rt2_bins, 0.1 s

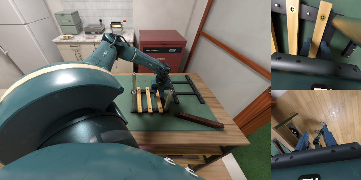R 388 -391 322, 0 1 -100, -73 -68 0, 46. L 478 413 45, 0 0 -100, 84 -54 0, 31. Base. Head 57 43. Camera 74 70 568, 40 62 -68, 84 -54 0

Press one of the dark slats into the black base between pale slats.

0 128 128 128 128 128 128 149 128 128 141 128 128 127 149 128 128 128 128 128
